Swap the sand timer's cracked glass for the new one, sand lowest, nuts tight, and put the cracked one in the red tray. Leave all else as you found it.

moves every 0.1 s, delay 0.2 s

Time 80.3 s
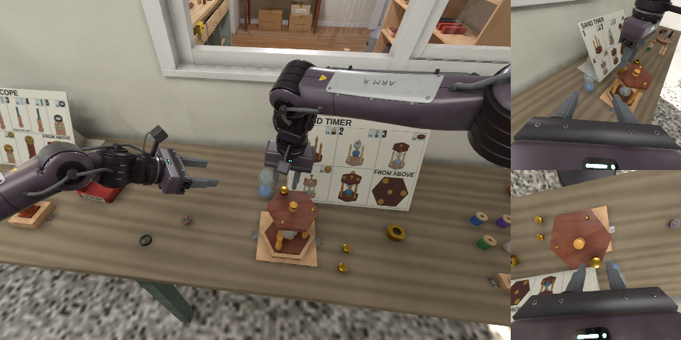C547 R521625349499600500402499521038e572535297 L473615351575553540548500412063e376570262 E506547

hold
R501507498500498500500
R501515498500497500500
R501518498500496500500
R501515499501496500500
R501509499
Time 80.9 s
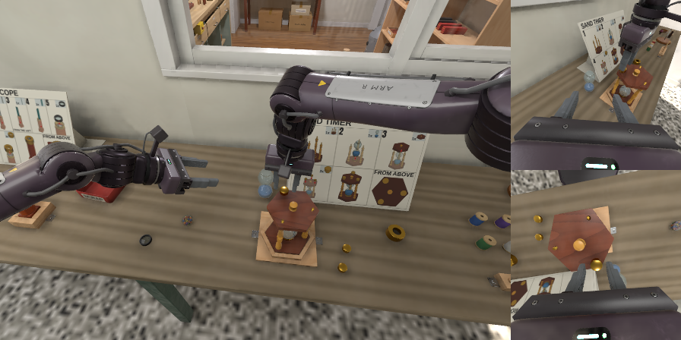C547 R521629349499600500402499519038e572537298 L473615351575553541548500412063e376570262 E506547

hold
hold
R501499498500500500477
hold
hold
hold
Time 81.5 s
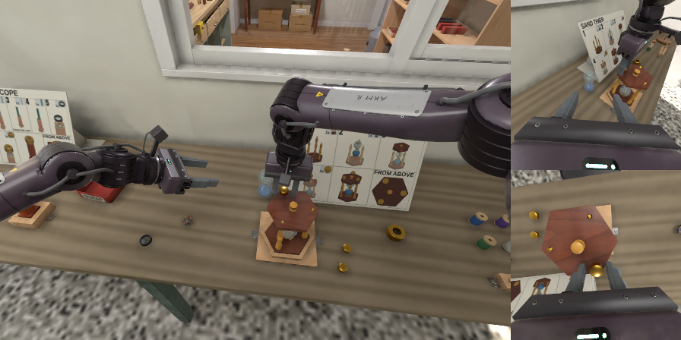C547 R521633349500600500401500515038e572539298 L473615351575553541548500412063e376570262 E506547

hold
hold
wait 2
R501499498500475500500e492493500
R501499498500451500500
R501499498501442500500
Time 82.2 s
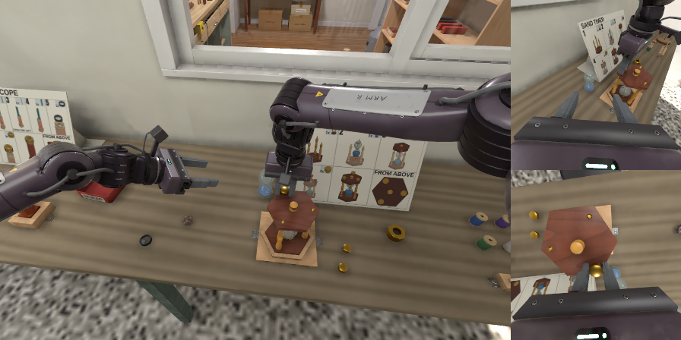C547 R521633349500600500401500515024e572539298 L473615351575553540548500412063e376570262 E506547

R501499499501441500500e489484497
R501499499500441500500
R501499498501441499500
R501499498501442499500
R501500499500442500500e493497500
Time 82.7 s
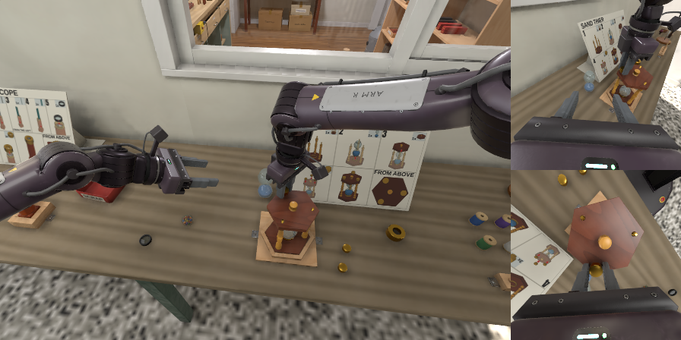C547 R521633349499600500437499422024e568531297 L473614351575553540548500412063e376570262 E506547

R501500498501441500500e497502501
R501499498501441500500e498502501
R501499498501441500500e498502501
R501500498501441500500e498502501
R501500498501441500500e497502501
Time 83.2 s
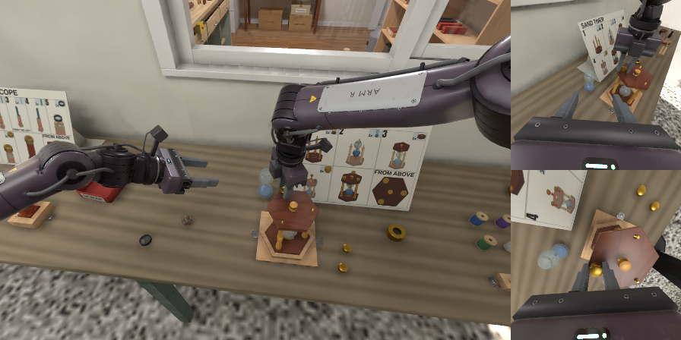C547 R521633349500600500542500409024e565528296 L473614351575553540548500412063e376570262 E506547

R501500498501441500500e498502501
R501500498500442500500e499502501
R501500498500442500500e499502501
R502500497500441500500e499502501
R502500497500441500500e499503501
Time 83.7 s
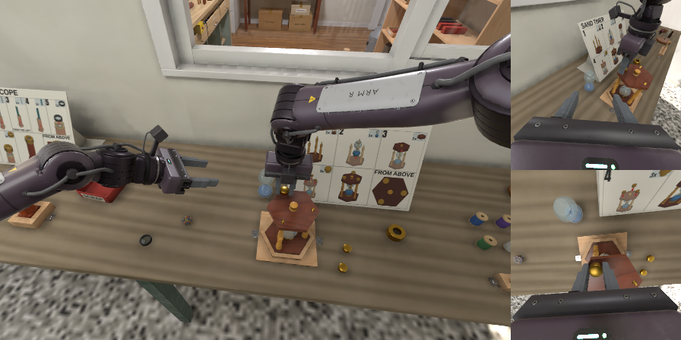C547 R521633349500600500600500499024e565527296 L473615351575553540548500412063e376570262 E506547

R502500498500441500500e498503501
R501500498500441500500e498503501
R501500498500441500500e498503501
R502500498500442500500e498502501
R502499498500442500500e498502501
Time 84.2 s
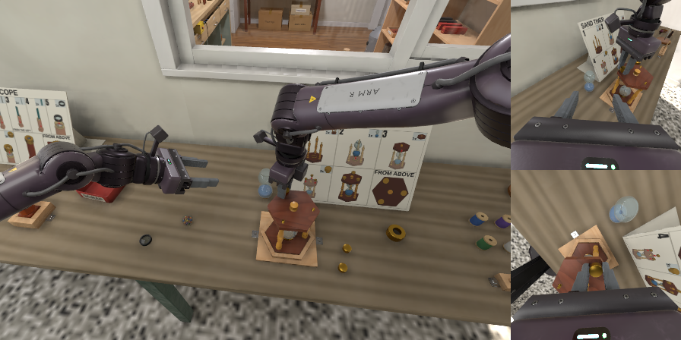C547 R521633349500600500544500590024e565527296 L473615351575553540548500412063e376570262 E506547

R502499498500441500510e497500500
R502500498500441500507
R502500498500449500500
R501499499500491500500
R500498499500536500500
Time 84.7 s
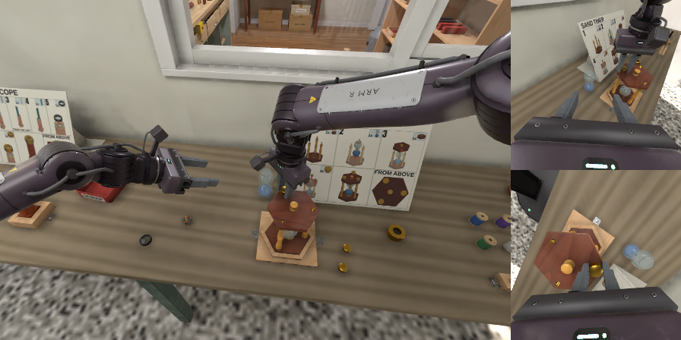C547 R521633348500600500439500579028e564526295 L473614351575553540548500412063e376570262 E506547

R501499499500556500500
R501500499500558500500
R501500499500558500500
R501499499500559500500
R501499498500559500500
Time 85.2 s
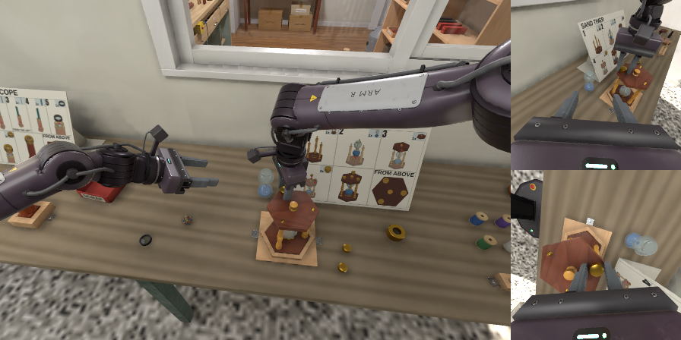C547 R521633349500600500485500599031e567530296 L473614351575553540548500412063e376570262 E506547

R501499498500559500500
R501500498500559500500
R501500499500558500500
R501499499500558500500e500506501
R501499498500559500500e497498500
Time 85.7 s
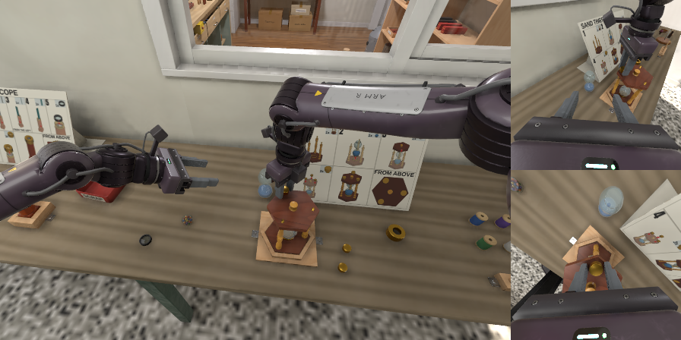C547 R521633348500600500583500556031e571539298 L473614351575553541548500412063e376570262 E506547

R500499498500559500500e498499500
R500500498500558500500e496501501
R501500499500558500500e496500501
R501499499500559500500e498503501
R501499499500559500500e497503501
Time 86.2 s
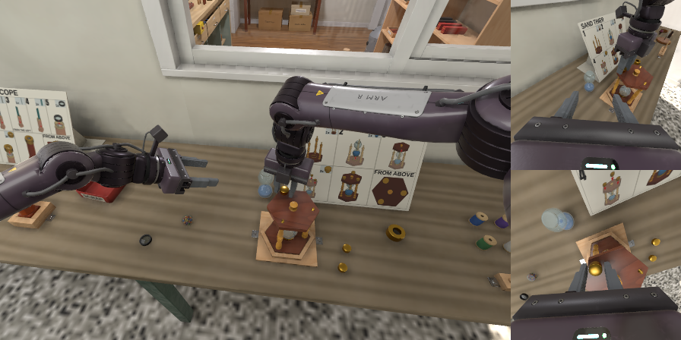C547 R521633349500600500580500441031e572540298 L473614351575553541548500412063e376570262 E506547

R501500498500559500500e497499500
R501499498500559501500e499500500
R501499498500559501500e498502501
R502499499500559500500e497502501
R501499499500558500500e497502501
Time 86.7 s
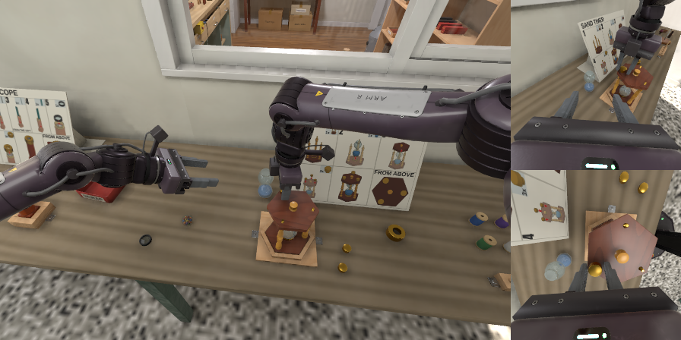C547 R521633349499600500481500402031e572540298 L473614351575553540548500412063e376570262 E506547

R501500499499558500500e495501501
R501500499499559501483e497502501
R500499498500559501500
R501499498500555500500e500512502
R502499498500534500500
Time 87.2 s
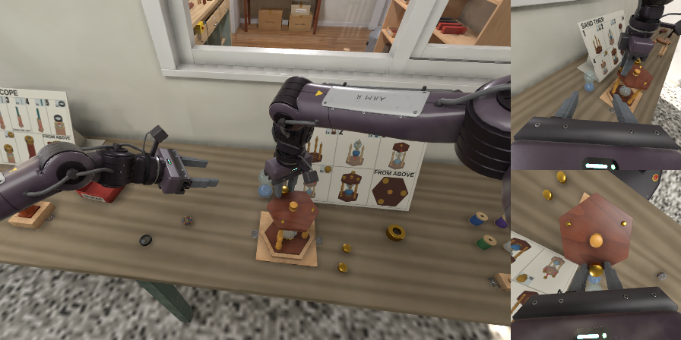C547 R521633349500600500407500463031e572540298 L473615351575553540548500412063e376570262 E506547

R501499498500512500500
hold
hold
hold
hold
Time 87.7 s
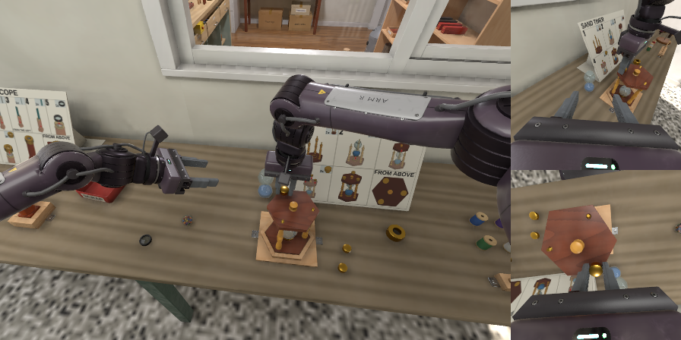C547 R521633349500600500401499516024e573543298 L473614351575553540548500412063e376570262 E506547

R501499498500474500500
R501499498500450500500e493487499
R501499498500442500500
R501499498501441500500
R501499498501441500500
R501499498501441500500e489485498
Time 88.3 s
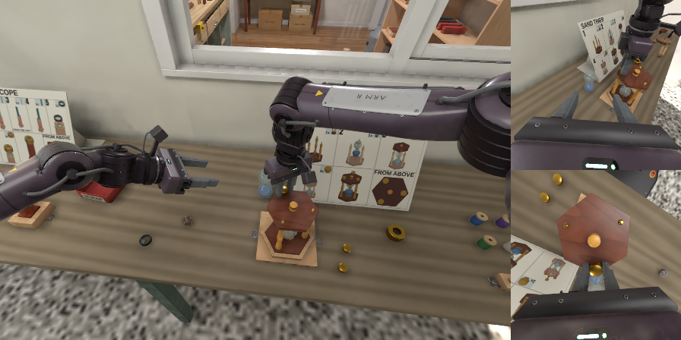C547 R521633349499600500415499448024e572539298 L473614351575553540548500412063e376570262 E506547

R501499498501441500500
R501499498501442499500
R501499498501442499500e487486497
R501500498501441500500
R501500498501441500500e494497500
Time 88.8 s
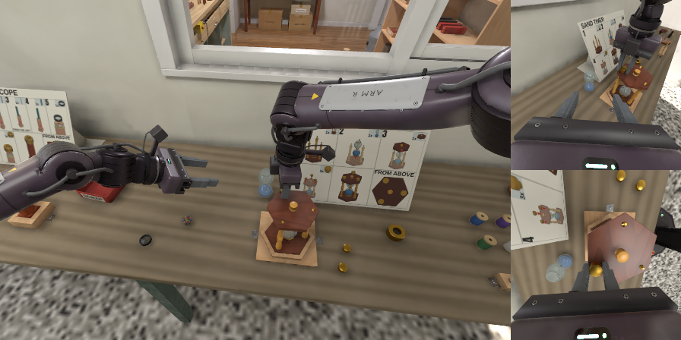C547 R521633349500600500510500401024e568531296 L473614351575553540548500412063e376570262 E506547

R501500498501442500500e498502501
R502500499501442500500e498502501
R501500498501441500500e498502501
R501500498501441500500e499502501
R501500498500441500500e498502501
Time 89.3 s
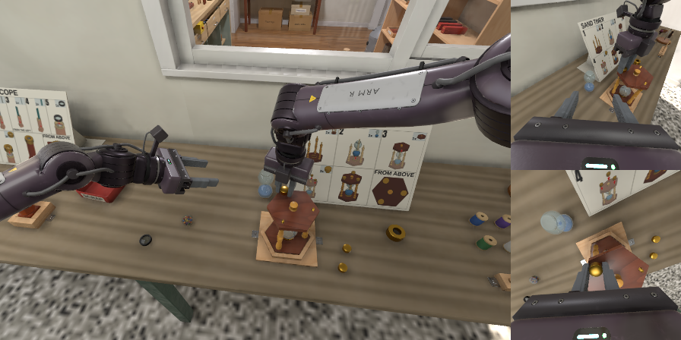C547 R521633349500600500594500466024e565527295 L473615351575553540548500412063e376570262 E506547

R501500498500441500500e498502501
R501500498500442500500e498503501
R502500498500441500500e499503501
R502499498500441500500e499502501
R502499498500442500500e499502501
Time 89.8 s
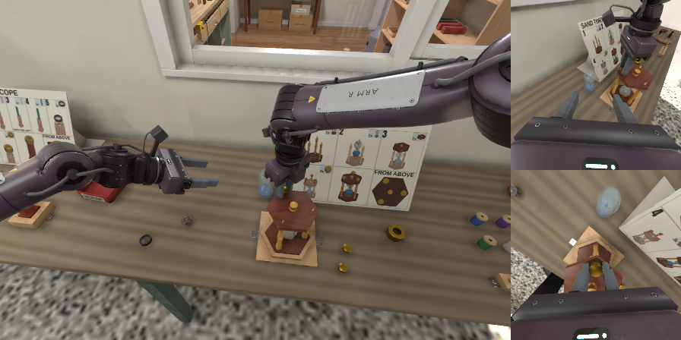C547 R521633349500600500572500570024e565527295 L473615351575553540548500412063e376570262 E506547

R501500498500441500500e498503501
R501500498500441500500e497503501
R501500498500441500510
R501499498500441500508
R502499498500450500500
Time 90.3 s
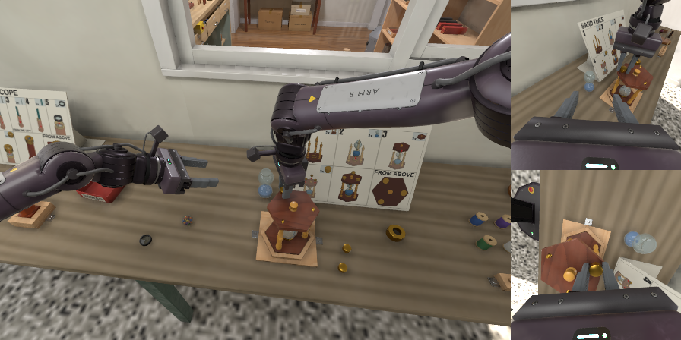C547 R521633349500600500468500595024e565527295 L473615351575553540548500412063e376570262 E506547

R502499498500491500500
R501499498500535500500e511518507
R501500499500556501500
R502500500500559500500
R501499499500559500500
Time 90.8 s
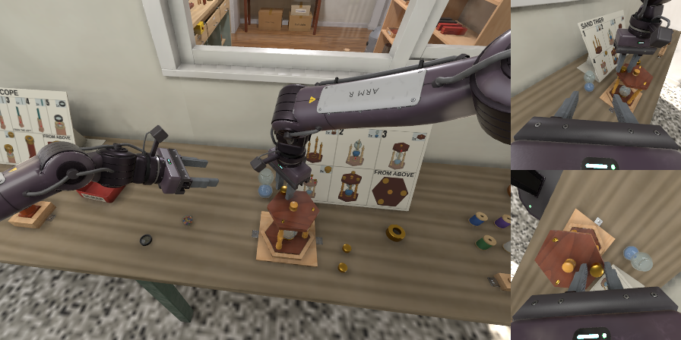C547 R521633349499600500453500588032e565526295 L473615351575553541548500412063e376570262 E506547

R500499499500559500500
R500499498500558500500
R501499498500558500500
R501500499500559500500e503513502
R502500499500559500500
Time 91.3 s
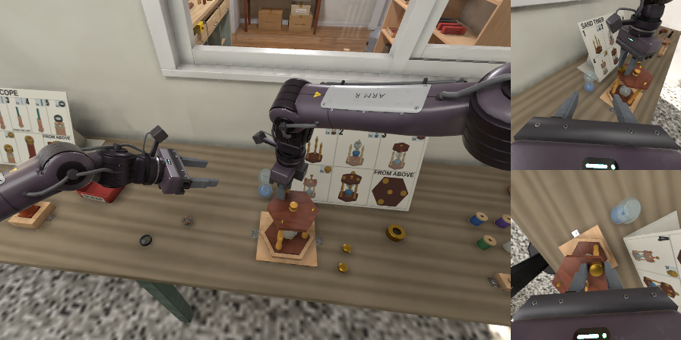C547 R521633349500600500560500580032e570536298 L473615351575553541548500412063e376570262 E506547

R501499499500559500500e499505501
R501499498500558500500e497502501
R500499498500558500500e495500501
R501500498500559501500e497501501
R501499499500559501500e498502501
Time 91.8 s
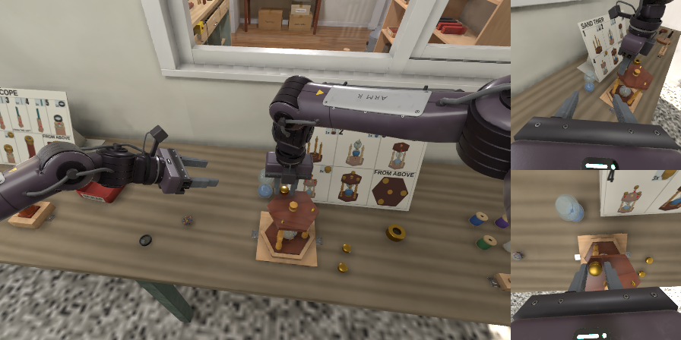C547 R521633348500600500598500481032e572540298 L473614351575553541548500412063e376570262 E506547

R501499499500559500500e496501501
R501500499500558500500e495500501
R501500498500558500500e497502501
R501499498499559500500e496502501
R501499499500559501500e497502501
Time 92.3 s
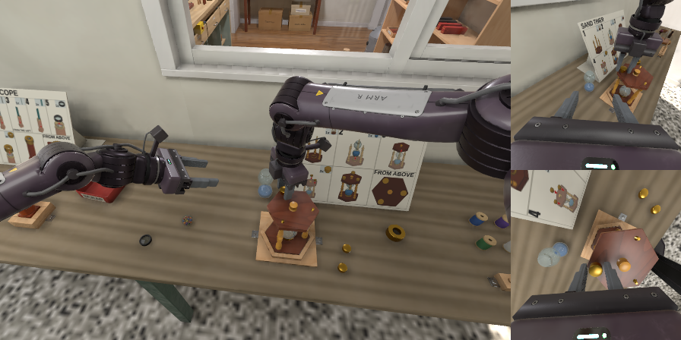C547 R521633349500600500515500401032e572540298 L473615351575553540548500412063e376570262 E506547

R501499499500559501500e498502501
R501499498500559500500e496501501
R501499498500559500500e495500501
R501500498500558501483e497502501
R501500499500558501500
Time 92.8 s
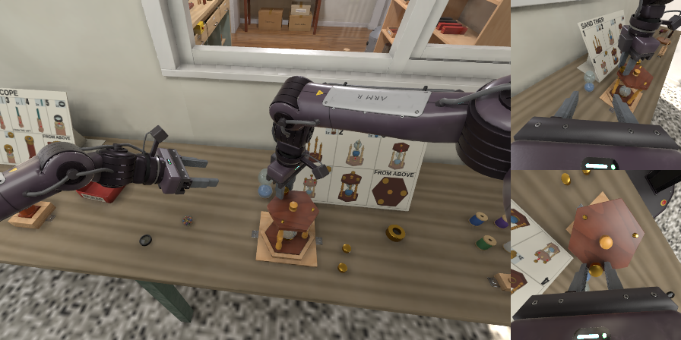C547 R521633349500600500424500435032e572540298 L473615351574553540548500412063e376570262 E506547

R501499499500555500500
R501499498500534500500
R501499498500512500500
hold
hold
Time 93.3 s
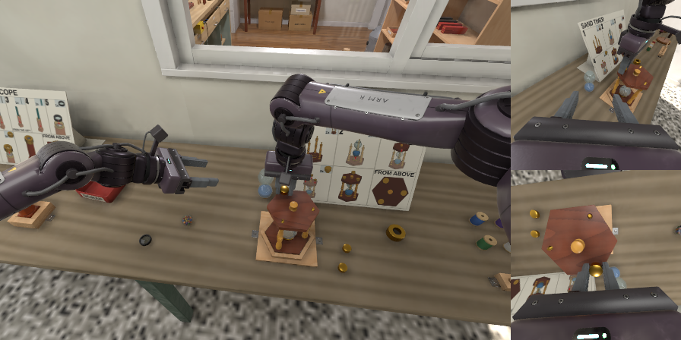C547 R521633348500600501401500515024e573544298 L473614351575553540548500412063e376570262 E506547

hold
hold
R501499498500475500500e495493500
R501499498500450500500
R501499498500441500500e491485499
R501499498500441500500
